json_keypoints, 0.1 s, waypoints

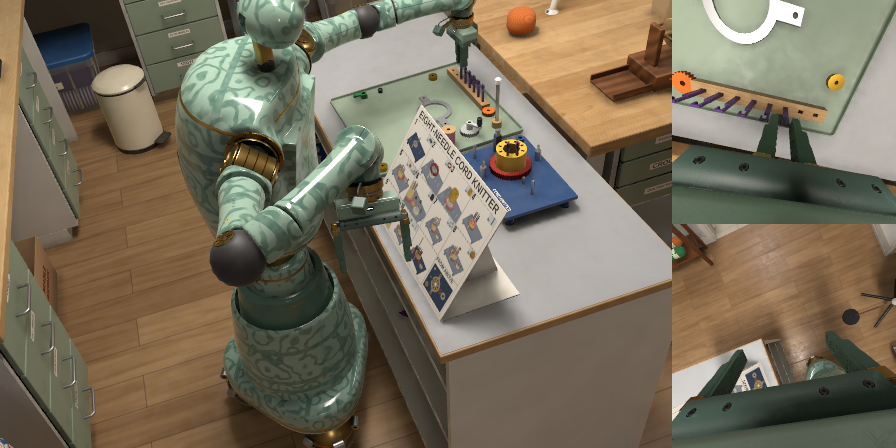R 345 -399 283, 10 -41 -91, -96 -26 1, 110. L 496 617 87, 0 0 -100, -45 89 0, 17. Base. Camera 512 -1316 1241, -18 71 -68, 98 13 -12
{"right": {"points": [333.0, -350.2, 392.1, 407.5, -381.6, 282.2, 282.1, -416.1, 283.9]}, "left": {"points": [495.9, 617.5, 206.7, 487.8, 633.9, 86.7, 504.4, 601.0, 86.7]}, "base": [0.0, 0.0, 0.000]}

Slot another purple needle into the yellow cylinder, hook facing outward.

{"right": {"points": [333.1, -350.1, 392.7, 407.6, -381.4, 282.8, 282.3, -415.9, 284.5]}, "left": {"points": [495.7, 617.2, 202.5, 487.9, 633.6, 82.5, 504.6, 600.8, 82.6]}, "base": [0.1, 0.0, 0.000]}
